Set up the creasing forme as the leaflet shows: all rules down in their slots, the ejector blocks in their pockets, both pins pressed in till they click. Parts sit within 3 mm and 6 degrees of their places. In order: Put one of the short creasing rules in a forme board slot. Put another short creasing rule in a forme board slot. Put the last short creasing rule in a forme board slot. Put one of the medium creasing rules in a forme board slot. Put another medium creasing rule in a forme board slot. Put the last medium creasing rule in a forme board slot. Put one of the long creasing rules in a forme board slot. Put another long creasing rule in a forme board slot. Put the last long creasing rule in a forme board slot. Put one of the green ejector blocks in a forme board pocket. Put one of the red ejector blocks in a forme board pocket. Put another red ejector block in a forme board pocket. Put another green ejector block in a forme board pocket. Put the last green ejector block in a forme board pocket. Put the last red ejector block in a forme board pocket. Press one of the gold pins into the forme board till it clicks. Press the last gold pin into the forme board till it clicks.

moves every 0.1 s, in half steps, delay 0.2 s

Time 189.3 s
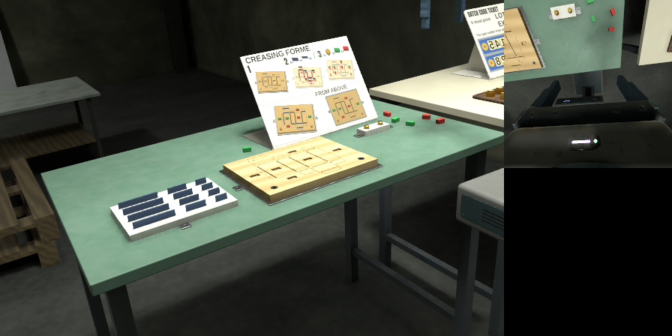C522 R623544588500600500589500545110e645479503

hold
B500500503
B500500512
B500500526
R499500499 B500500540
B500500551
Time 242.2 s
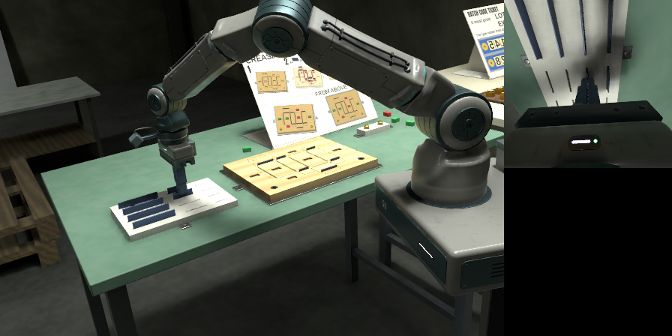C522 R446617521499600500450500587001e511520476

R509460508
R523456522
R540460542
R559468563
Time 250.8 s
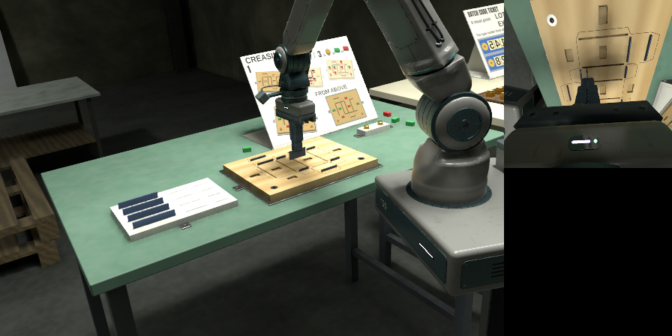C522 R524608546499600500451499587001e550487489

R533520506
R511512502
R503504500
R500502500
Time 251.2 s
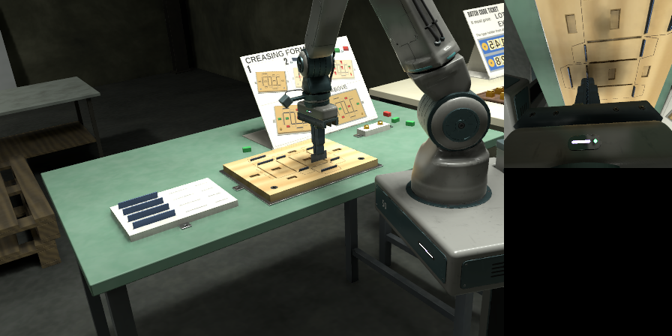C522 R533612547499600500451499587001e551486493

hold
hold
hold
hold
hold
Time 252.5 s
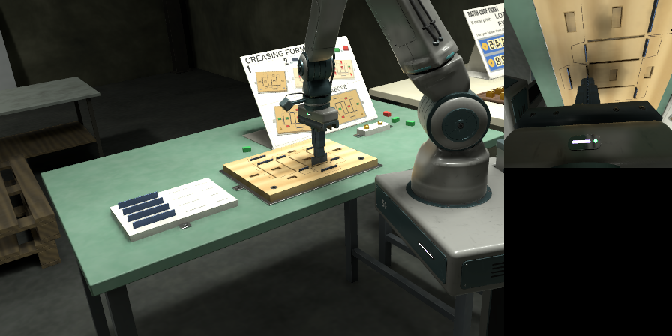C522 R533614547499600500451499587001e549488494

R500522500
R500518500
R500510500500500500515
hold
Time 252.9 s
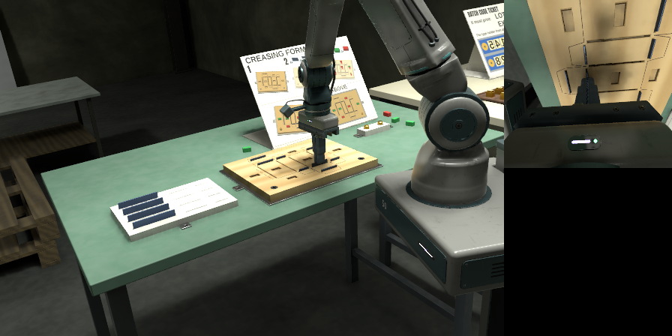C522 R533618547499600500451500587001e546489496

hold
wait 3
R494484497
R486468492
R461462477
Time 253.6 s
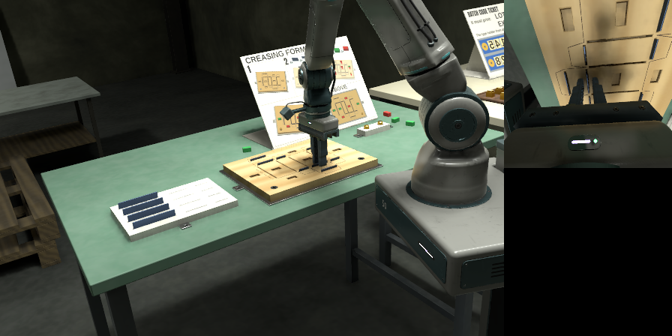C522 R533618547499600500451499587016e547489496

R435468461
R415476451e488502451
R408482447e479510453
R405486444e474512457
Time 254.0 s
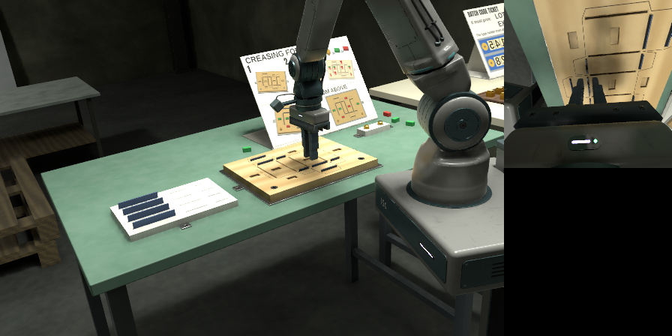C522 R522611542499600500451499587016e548488487

R403488443e472516460
R403492443e468520462
R403496443e465524464
R405496444e463526466
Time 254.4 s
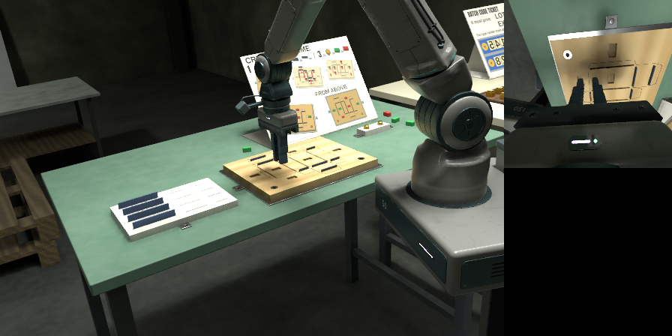C522 R502608530499600500451499587016e542491478

R403498445e462530467
R403500443e459534470
R405502444e458536472
R405502444e455540472
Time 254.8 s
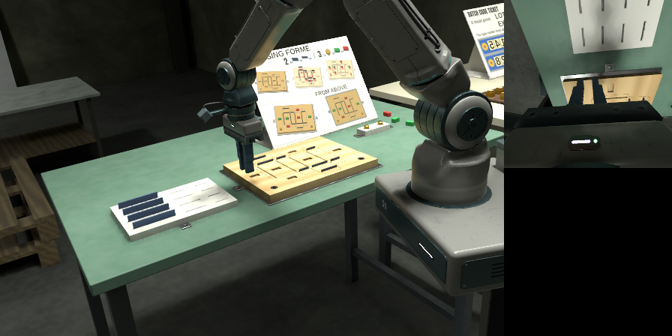C522 R481607518499600500451499587016e533497470

R403504445e455544475
R402506444e455550477
R405508444e454554479
R405510444
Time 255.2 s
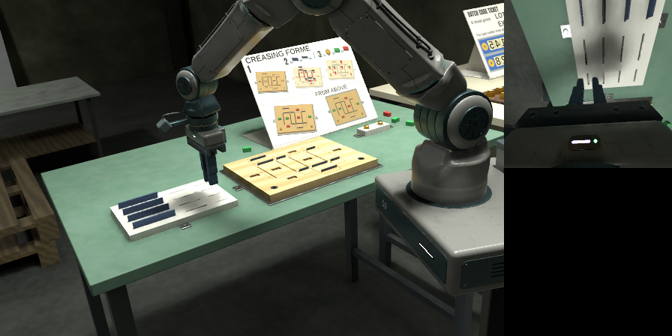C522 R460608506499600500451499587016e524507465

R408514447
R422522455
R439526465
R464530480499500501500
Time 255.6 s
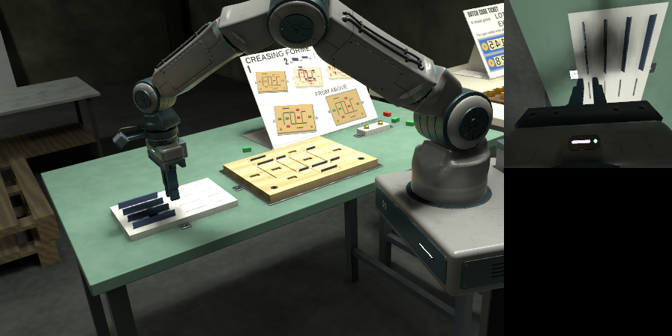C522 R440610494500600500451499587016e514520462

R487532493
R499522501
hold
R500502500
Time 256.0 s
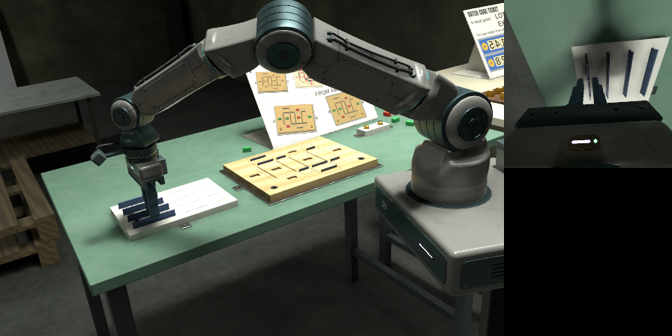C522 R434617491499600500451500587016e510525462

R500500500
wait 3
R500500500500500500484
hold
hold
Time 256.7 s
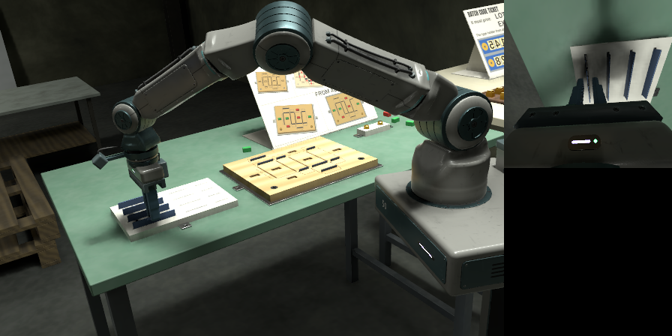C522 R434617491499600500451500587010e510525462

hold
R500490500
R500476500
R506464505500506500500
R519462515500518500500e515478492
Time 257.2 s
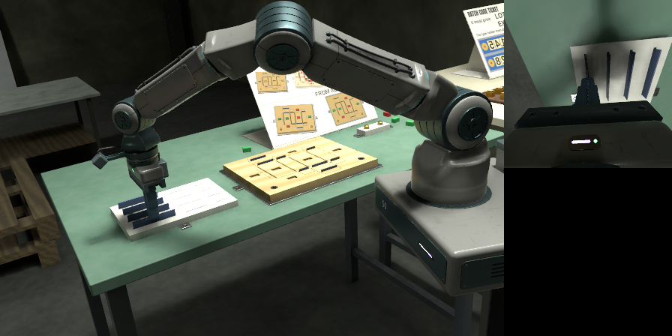C522 R434616491499600500451500587001e511524462

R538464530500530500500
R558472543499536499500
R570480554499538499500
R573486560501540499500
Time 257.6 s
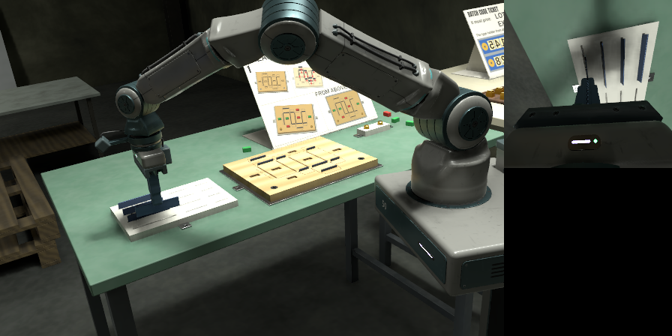C522 R439608495499600500465500594001e516517462

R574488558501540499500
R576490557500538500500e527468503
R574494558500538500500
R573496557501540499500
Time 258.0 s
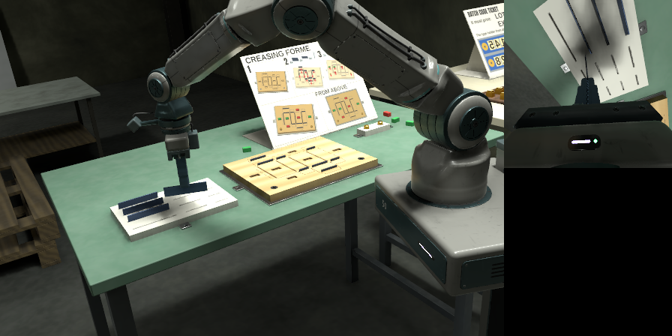C522 R455605507499600500494500600001e522509463

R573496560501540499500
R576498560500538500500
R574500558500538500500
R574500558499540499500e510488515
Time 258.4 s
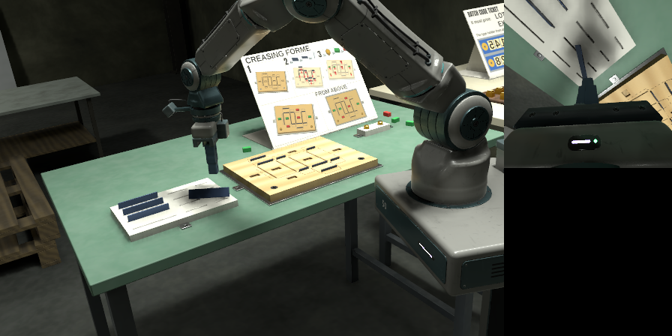C522 R471605520499600500523500597000e527503466

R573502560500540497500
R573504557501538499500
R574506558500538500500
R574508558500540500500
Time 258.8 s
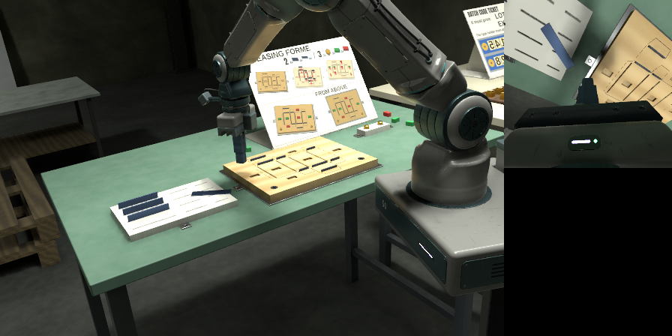C522 R487605532499600500550501587000e529501470

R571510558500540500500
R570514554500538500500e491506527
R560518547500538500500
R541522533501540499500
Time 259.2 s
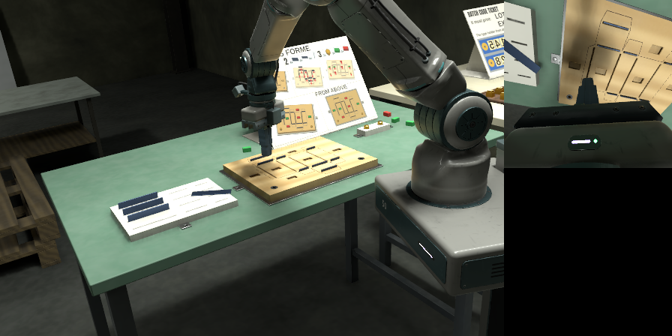C522 R503607544498600500573501569000e529500477

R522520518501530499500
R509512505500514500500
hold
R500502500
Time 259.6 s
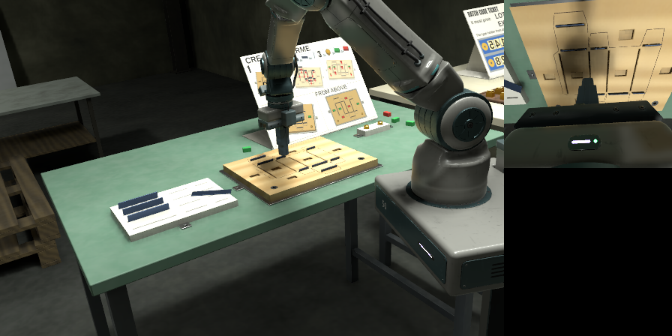C522 R510611550499600500587501550000e526502480

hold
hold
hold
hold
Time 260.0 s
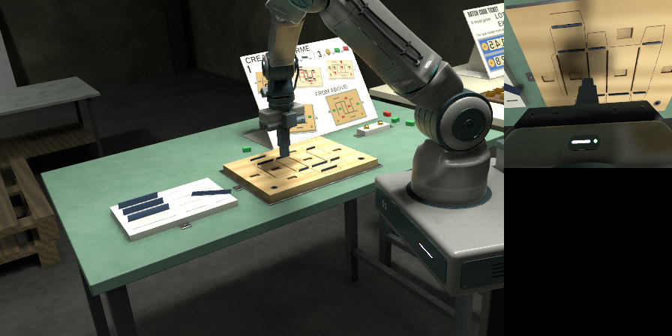C522 R510612550499600500587501549000e526502480

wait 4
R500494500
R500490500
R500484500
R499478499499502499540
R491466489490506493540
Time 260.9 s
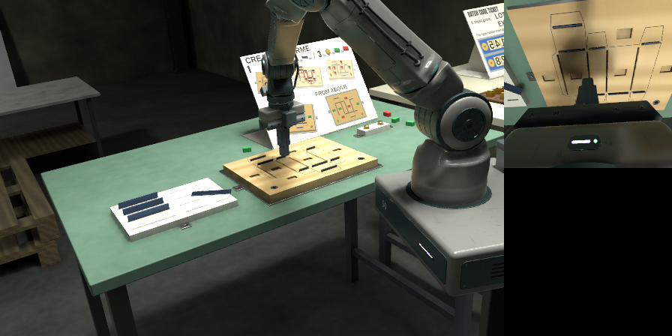C522 R510610550499600500587501549000e527502479

R482458475480512489540
R478464468476516488540
R475474465474518487540
R469482466473518488537
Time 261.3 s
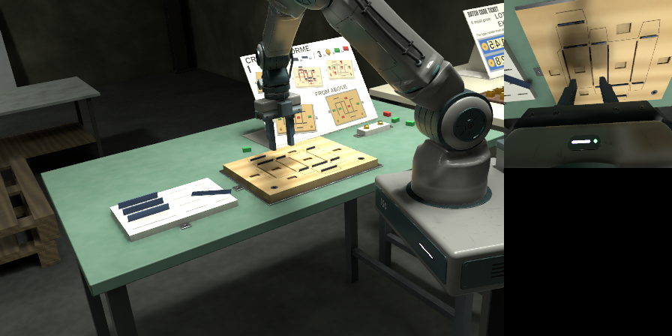C522 R508603547503600491590501544058e527502479

R465486464471516490500e471526519
R462490465470516491500
R456494465470518491500
R452498466471518493500
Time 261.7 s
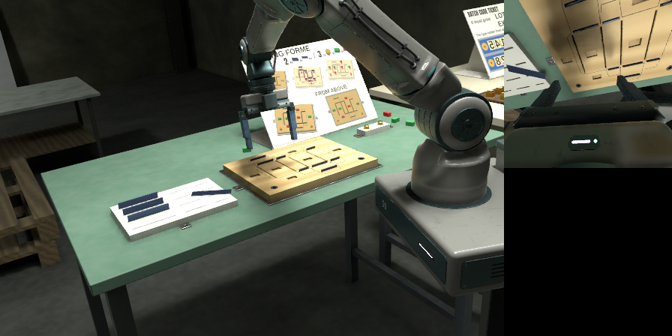C522 R501599539509595470595501532110e521507482

R449502466471516493500
R446506466470516494500
R444508469470518497500
R441512472470518497500e474542533
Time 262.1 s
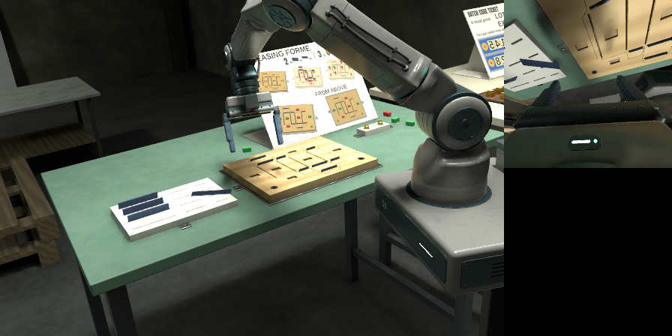C522 R491599532510586450598500520110e516513489

R437516474470518497500
R433522475470518500500e483540550
R431524480470518500500e494532565
R433532484472518501500e494538568
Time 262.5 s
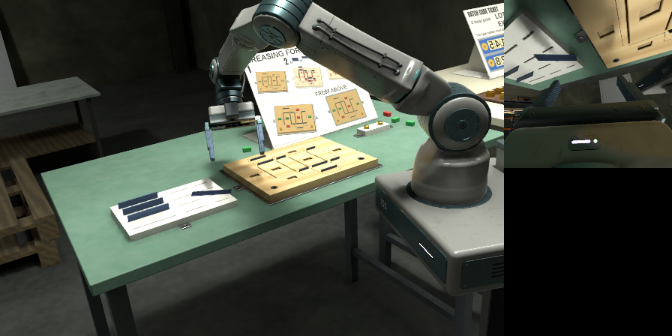C522 R477602526504573431600500506110e511522498

R437542488475516501500e491546563
R460538493485510502500e494534544
R486526498e499514524
R499514499e502504510
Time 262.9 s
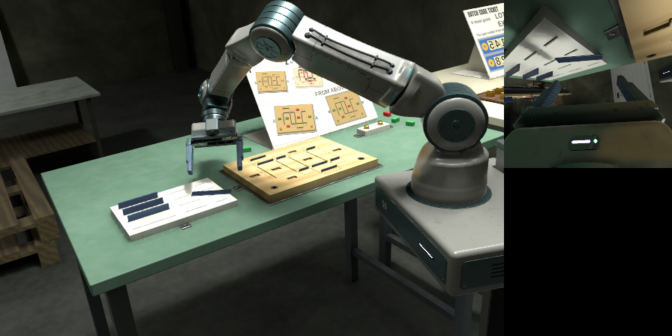C522 R464609523496558419600500495110e510531510

R500508500
hold
R500500500
hold
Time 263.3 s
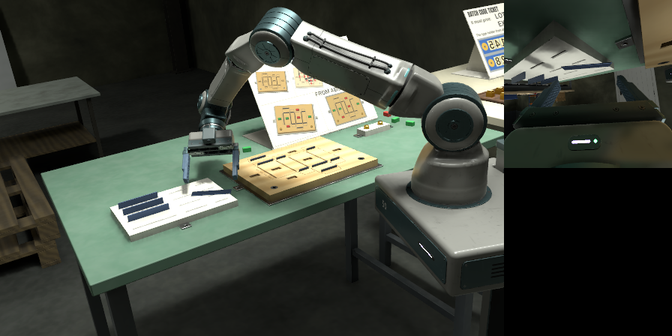C522 R463612523495557418600501494110e510531511

R500502500
hold
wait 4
R500510500
R499522499503500500500
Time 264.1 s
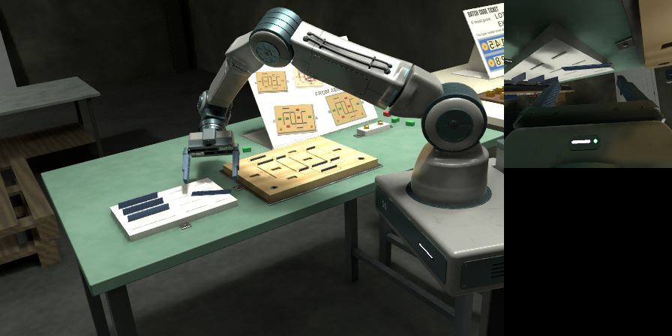C522 R463612523495558418600501494110e510531511

R499524499
R501518499
R501514501
R500510500
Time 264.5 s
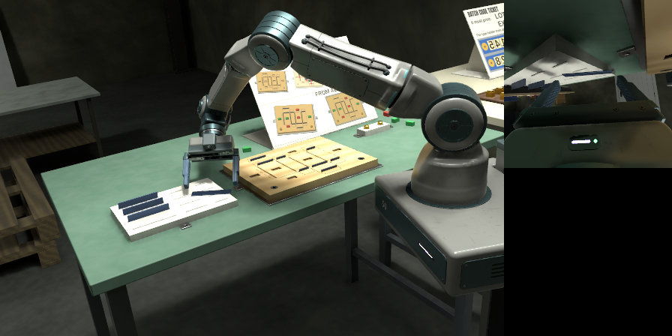C522 R463616523495558419600501494110e509533511

R499508499
R500506500
hold
hold
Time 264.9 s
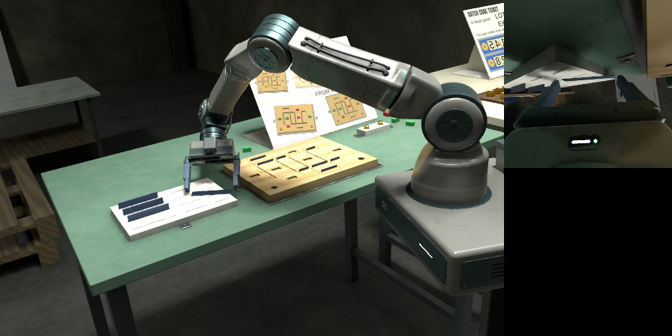C522 R463618523495558419600501494109e509535512

hold
R500500500500500500460
R500500500500500500460
R500500500500502500460
R500500500501502499490
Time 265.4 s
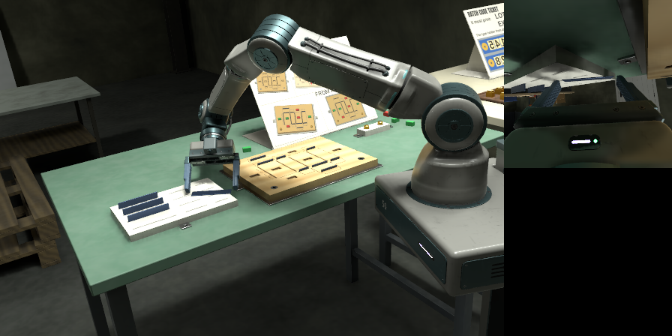C522 R463618523495558419600501495097e509535512

R500500500500500497490
R500500500499500499490
R500500500500500500500
hold
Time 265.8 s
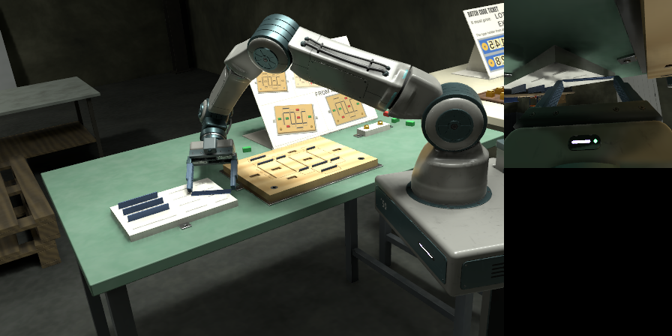C522 R463618523495558419600501494096e509535512

hold
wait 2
R500492500
R500482500
R500466500
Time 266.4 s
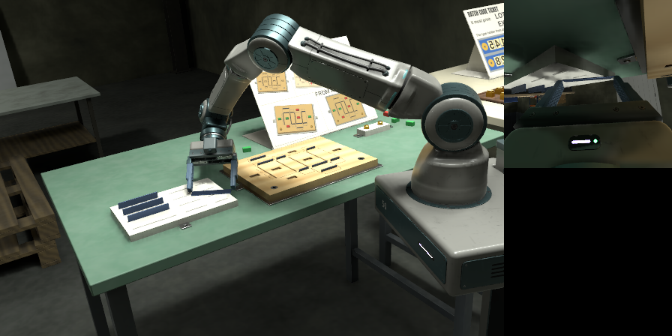C522 R463618523495558419600501494096e509534512

R501456496501498501500
R505452483514494500500
R507456466528490499500
R507464457534488499500
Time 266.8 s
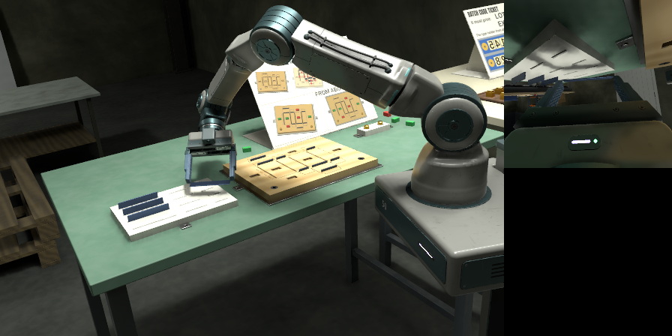C522 R463610522496562421600501496096e511527508

R506474462535486500500
R503480470535486500500e517456423
R500482473535488503500e519462424
R498484473535488503500
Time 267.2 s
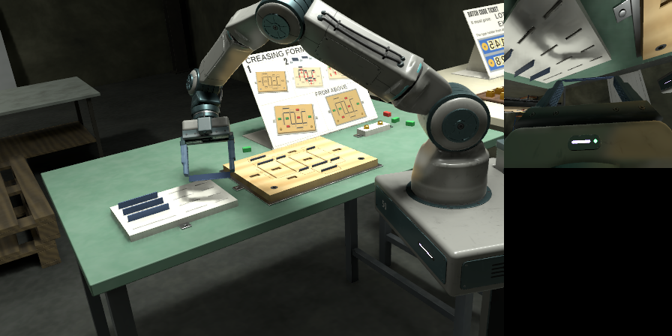C522 R465603514502580439600501505096e515515492

R495488476535486503500
R491490478534486504500
R488492478536488506500
R485494481536488506500
